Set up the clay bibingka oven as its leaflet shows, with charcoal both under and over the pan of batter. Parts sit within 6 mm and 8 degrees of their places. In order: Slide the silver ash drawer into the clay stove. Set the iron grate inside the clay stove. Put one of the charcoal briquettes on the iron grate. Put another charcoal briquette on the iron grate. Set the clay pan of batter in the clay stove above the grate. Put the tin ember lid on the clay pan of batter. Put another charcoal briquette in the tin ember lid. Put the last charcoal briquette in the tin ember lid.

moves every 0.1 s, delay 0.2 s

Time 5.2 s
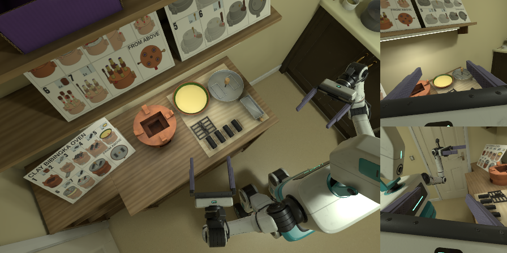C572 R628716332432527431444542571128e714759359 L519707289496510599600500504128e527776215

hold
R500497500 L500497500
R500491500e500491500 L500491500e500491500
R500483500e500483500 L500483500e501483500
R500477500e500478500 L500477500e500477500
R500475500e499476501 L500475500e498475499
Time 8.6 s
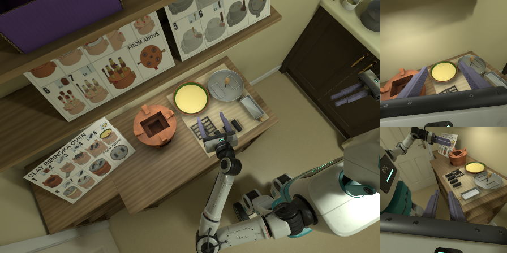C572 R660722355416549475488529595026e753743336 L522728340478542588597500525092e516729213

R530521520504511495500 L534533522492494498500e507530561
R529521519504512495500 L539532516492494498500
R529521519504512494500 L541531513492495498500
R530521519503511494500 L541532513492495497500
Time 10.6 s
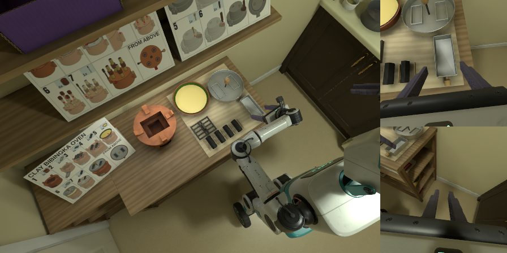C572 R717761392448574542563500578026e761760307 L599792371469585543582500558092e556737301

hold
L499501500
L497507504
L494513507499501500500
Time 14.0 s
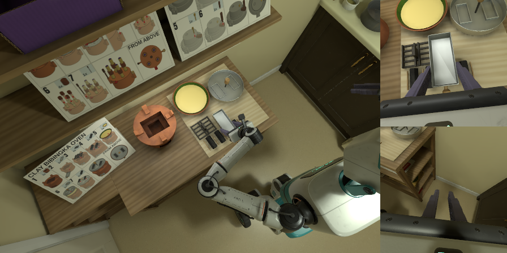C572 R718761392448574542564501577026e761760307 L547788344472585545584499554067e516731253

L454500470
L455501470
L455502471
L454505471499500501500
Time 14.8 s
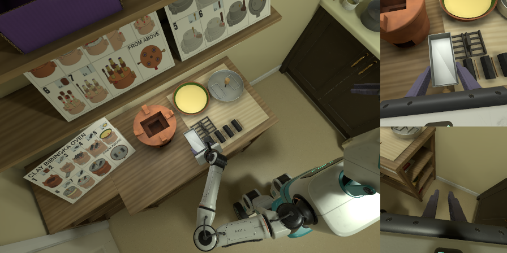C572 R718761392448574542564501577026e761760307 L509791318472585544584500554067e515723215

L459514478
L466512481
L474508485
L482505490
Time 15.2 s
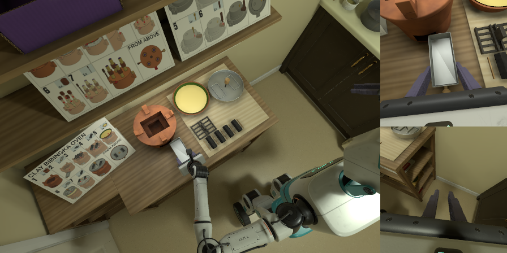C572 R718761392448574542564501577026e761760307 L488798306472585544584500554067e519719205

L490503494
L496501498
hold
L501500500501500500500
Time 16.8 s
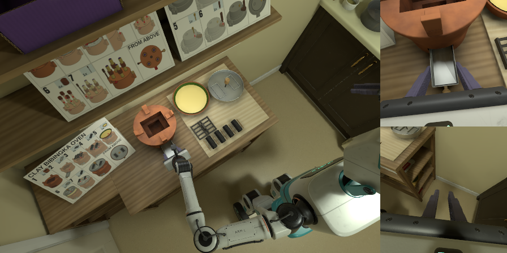C572 R718761392448574542564501577026e761760307 L473801316472585545585500553067e515724217

L494500510
hold
L499499500
hold
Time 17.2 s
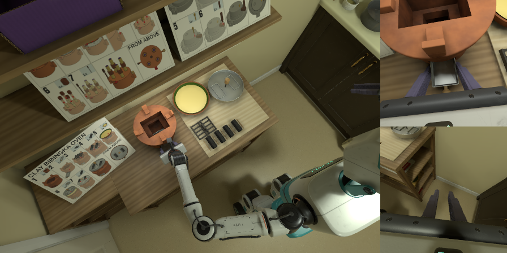C572 R718761392448574542564501577026e761760307 L468802323472585544585500553067e514726225

hold
L500500500500500500515
hold
hold
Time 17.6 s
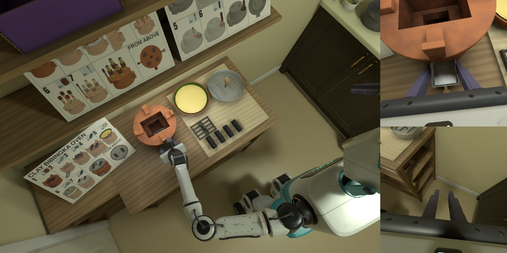C572 R718761392448574542564501577026e761760307 L468801323471585545585501553067e514726225

hold
L503500496
L507500488
L512500479
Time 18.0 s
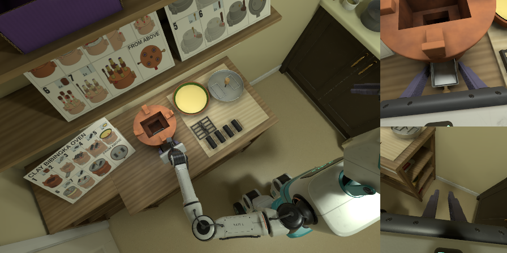C572 R718761392448574542564501577026e761760307 L468801323472585545585500553082e514726225

L516500474
L518500474
L520499479
L518500491
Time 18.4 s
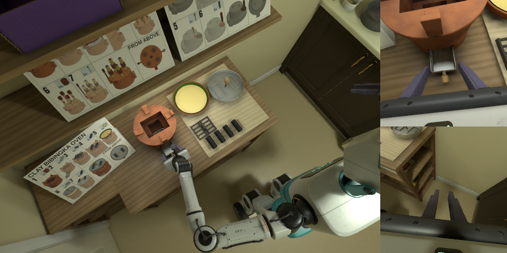C572 R718761392448574542564501577026e761760307 L475801312471585545585501553082e516723213

L513501505
L506501513
L497500516
L492499516
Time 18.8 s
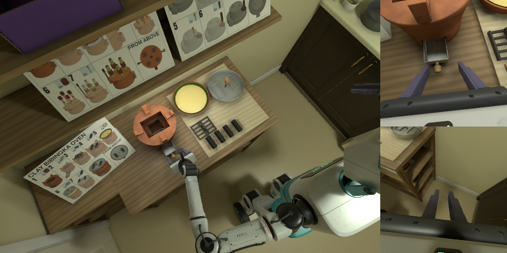C572 R718761392448574542564501577026e761760307 L481801313471585545585501553082e516722212

L490499517
L489500517
L489500518
L490500517
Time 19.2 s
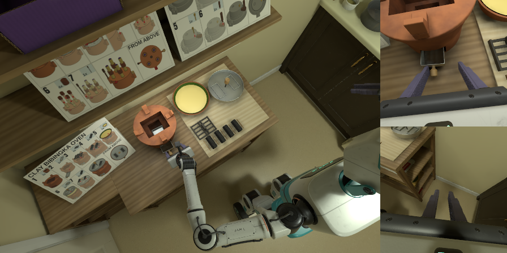C572 R718761392448574542564501577026e761760307 L477801320472585544585500553082e515725219

L492500514
L495500509
hold
L499500501
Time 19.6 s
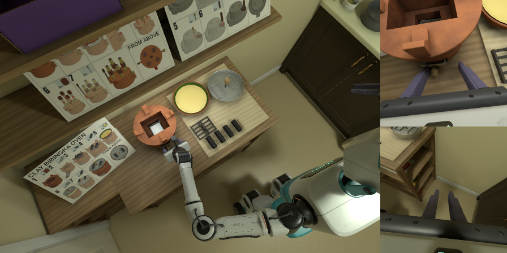C572 R718761392448574542564501577026e761760307 L473801326472585544585500553082e514727226

hold
L500500500
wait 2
L503492494500500500460
L506482489500500500460
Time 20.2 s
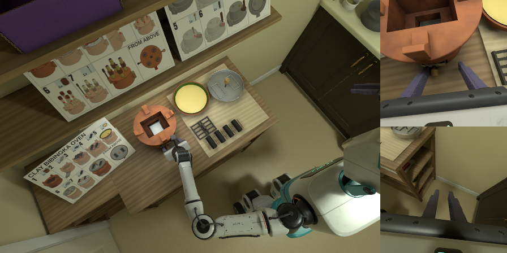C572 R718761392448574542564501577026e761760307 L473801326471585545585501553082e514727226

L507468488500500500460
L507457489
L504451493499501499478
L503449498
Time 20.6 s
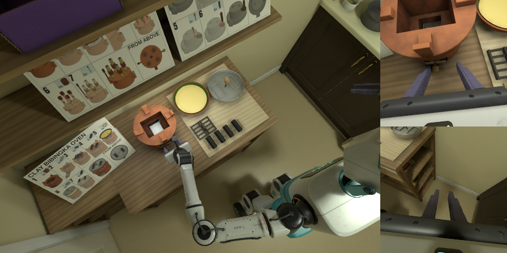C572 R718761392448574542564501577026e761760307 L475790322471585545585501553051e515723218

L508452503e498490502
L518461505
L533481509499501499500
L545501512
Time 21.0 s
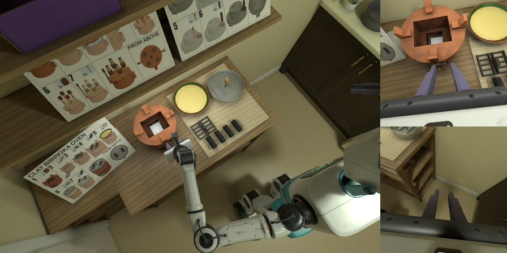C572 R718761392448574542564501577026e761760307 L479769321472585545585500553040e514719218

L550509514
L551511513
L551511513499501499500
L551510513
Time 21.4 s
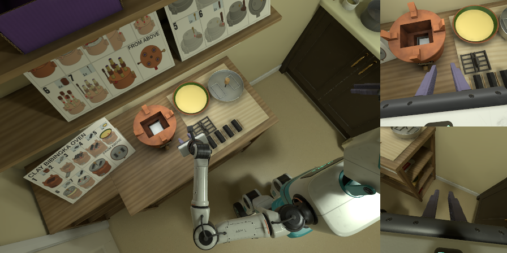C572 R718761392448574542564501577026e761760307 L499768327473585544585500552040e514720223

L551510513499501499500e498502525
L551511513
L551510513500501499500
L551511513
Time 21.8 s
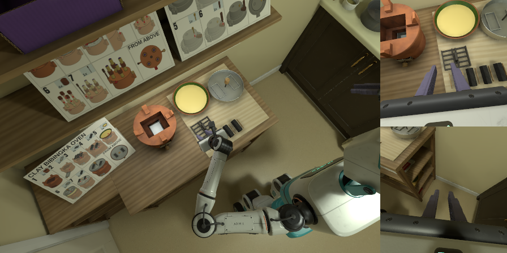C572 R718761392448574542564500577026e761760307 L521773333474586544586500551040e513722235

L551511513499501500500
L551510513499501500500
L551510513e513505545
L550510513500501499500e517507544
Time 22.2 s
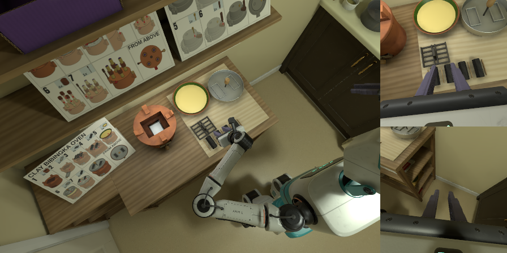C572 R718761392448574542564500577026e761760307 L544778339474586543587501550040e516726254

L550510513e521509544
L550510513499501499500e525509544
L550510513e527507542
L548510513e530507539
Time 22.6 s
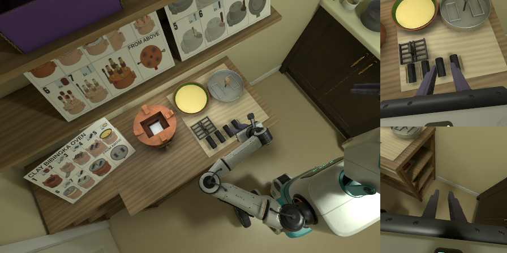C572 R718761392448574542564500577026e761760307 L567782345476587543587500549040e525729274

L541508511500501500500e529508532
L533506508
L524504506500501499500
L515503503
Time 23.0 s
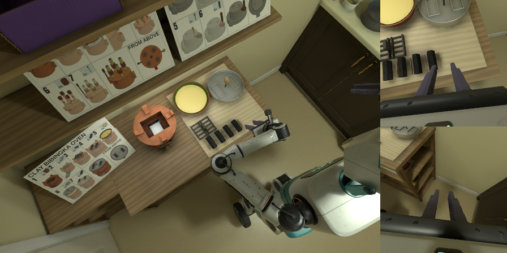C572 R718761392448575542564501577026e761760307 L586786351476587542587501548040e537732289

L507502501
hold
hold
hold
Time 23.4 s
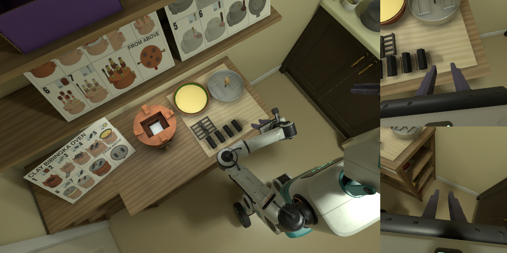C572 R718761392448574542564501577026e761760307 L592787352477588542588500548040e540733291

B500500505
B500500513
B500500521
R499500500 B500500530
B500500538
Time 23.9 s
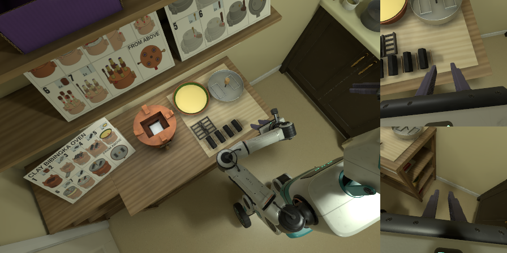C572 R714761394447574541562501579026e759760311 L589787351476588542586500550040e538733287

R499500500 L499500500 B500500546
B500500553
R499500500 B500500559
B500500564
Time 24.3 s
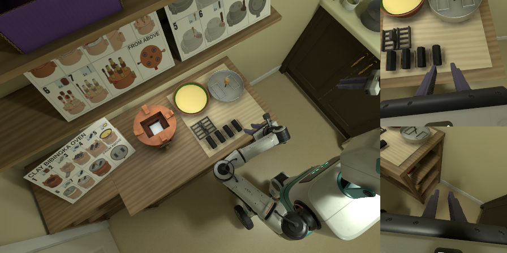C572 R695761401442574534551501586026e749760326 L577787342471588538579500561040e534733271

L500500499 B500500569
B500500574
B500500577
B500500578
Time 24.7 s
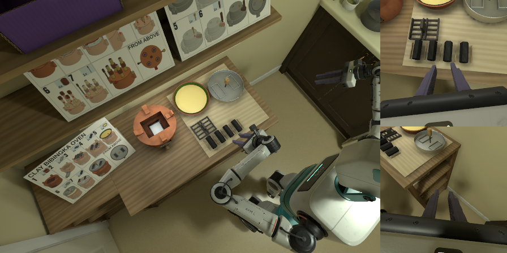C572 R662761407437575521532501595026e730760345 L559787325463588532565500576040e532733246

B500500579
R500500500 B500500579
B500500578
B500500576
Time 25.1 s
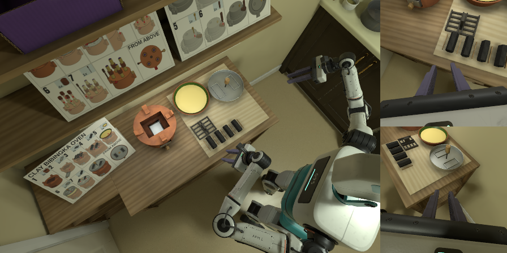C572 R628761406434575507511501599026e711760359 L545787303458588523548500588040e535733224

B500500574
B500500570
B500500565
B500500559
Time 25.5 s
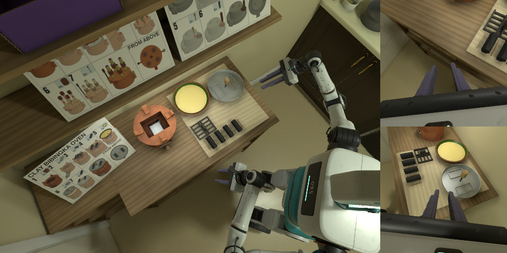C572 R588761394434575489485501599026e677760372 L535787274453588511523500597040e547733191

B500500552
B500500546
B500500538
R501500501 L500500501 B500500530
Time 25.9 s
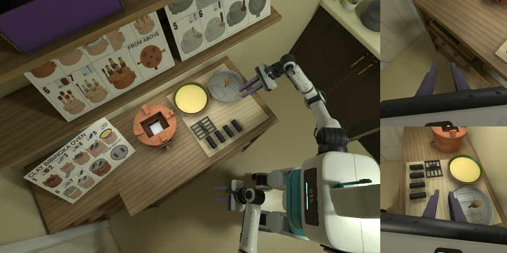C572 R565761382437575479469501595026e661760374 L532787255452588504507500600040e556733178

B500500522
B500500513
R501500501 L500500501 B501500505
B508500500
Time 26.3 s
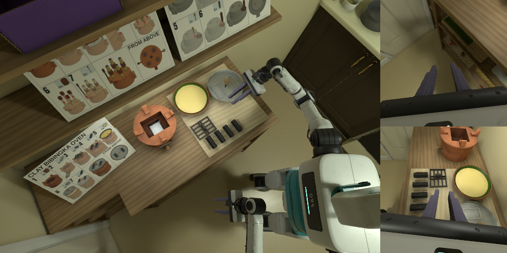C572 R552761373439575473459501591026e647760374 L532787243452588499496500600040e564733169

R500500500 B520500500
B533500500
B544500500
B552500500
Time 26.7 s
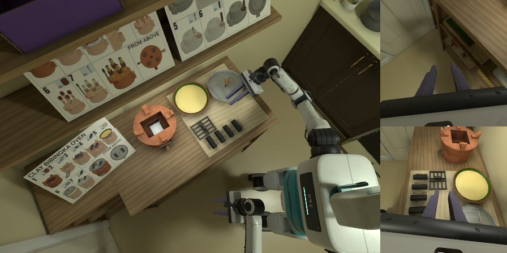C572 R546761373439574472459500591026e639760374 L527787243451587498496500600040e555733169

B558500501
B561500501
B560500500
B555500500
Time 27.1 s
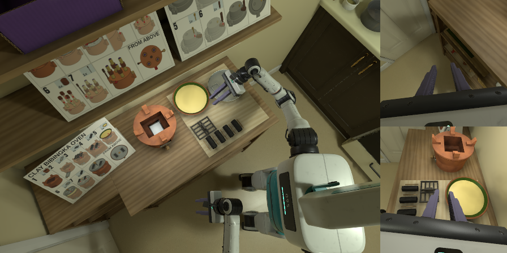C572 R526761373439574472459501591026e621760375 L506787243452587498496500600040e537733169

B549500500
B540500500
B529500500
L501499500 B516500500
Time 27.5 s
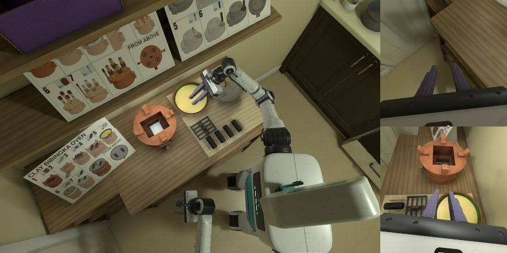C572 R500761374439575472459501591026e595760375 L481787243452588498496500600040e512733170

B505500499
B500500493
B499500484
B500500475
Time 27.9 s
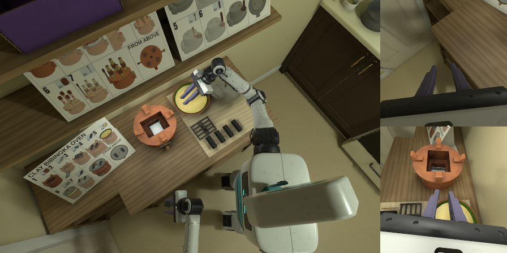C572 R491761374439575472459501591026e587760375 L472787244452588498496500600040e503733170

R501501501 B500500466
B501500457
L500500501 B501500449
L500500501 B500500443
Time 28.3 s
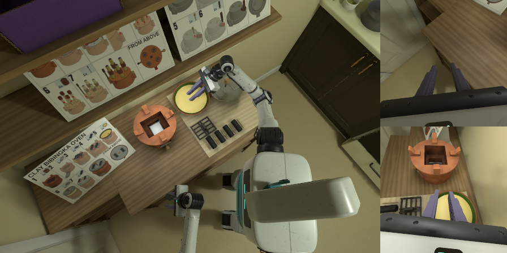C572 R504761382437574478468501595026e601760375 L472787254452588503505500600040e495733180

B500500437
R501499500 B500500432
L500500501 B500500427
B500500424
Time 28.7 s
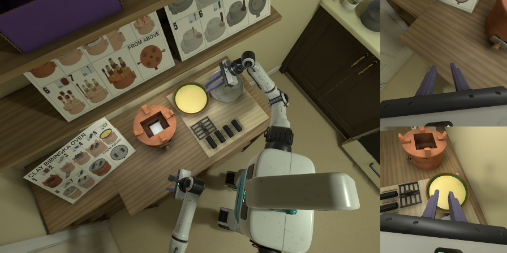C572 R530761396434574490486501599026e625760370 L475787276453588511523500597040e484733200

R501500501 B500500422
B500500422
B500500422
B500500423
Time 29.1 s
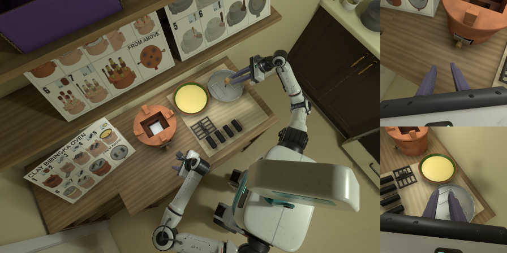C572 R567761406433574506510501600026e653760358 L485787303457588522546500589040e475733227

B500500425
B500500429
B500500434
B500500440
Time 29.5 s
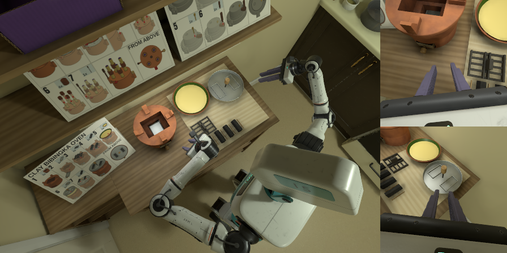C572 R600761408436574520530501595026e671760345 L498787324463588531563500577040e472733248

R499500500 B500500446
B500500453
R499500500 L499500499 B500500462
B500500470
